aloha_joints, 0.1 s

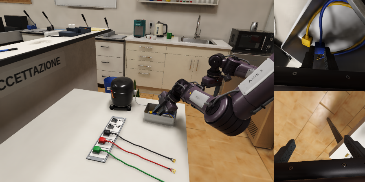R joints 18 -7 -23 81 4 -101 20, 512 -40 104, 0 0 -100, 0 100 0, 110. L joints 20 21 -40 75 17 -72 105, 583 255 33, 39 39 -83, -92 17 -36, 21. Torso joints 844. Camera -52 745 537, 78 -45 -43, -48 -88 5
[0.341, 0.367, -0.697, 1.312, 0.298, -1.249, 1.841, 0.19, 0.315, -0.121, -0.402, 1.419, 0.075, -1.755, 0.345, 1.00, 0.844]

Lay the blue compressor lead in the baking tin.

[0.345, 0.366, -0.699, 1.309, 0.300, -1.254, 1.842, 0.29, 0.315, -0.121, -0.402, 1.419, 0.075, -1.755, 0.345, 1.00, 0.844]
